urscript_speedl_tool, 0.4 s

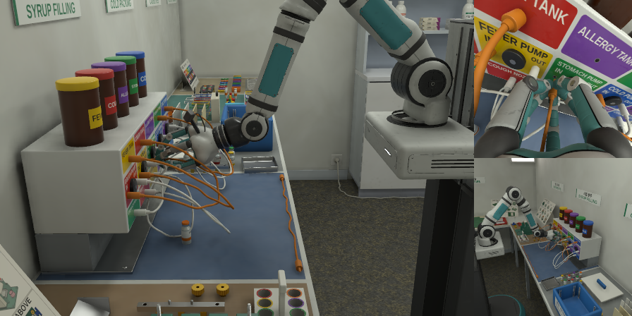R -198 397 1153, -94 34 4, 19 43 88, 9, tips 0 -12 146, 11 -4 145, 8 10 146, -7 11 146, -11 -4 146. Base. Camera 1375, -1 33 94, 100 2 0

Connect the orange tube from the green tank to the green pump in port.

speedl(in_tool([0.006, -0.006, 0.020, 0.00, 0.00, 0.00]), a=5)
rq_move(255)
set_thumb([0.000, 0.000, 0.000])
set_index([0.000, 0.000, 0.000])
set_middle([0.000, 0.000, 0.000])
set_ring([0.000, 0.000, 0.000])
set_little([0.000, 0.000, 0.000])
set_base([0.000, 0.000, 0.000])
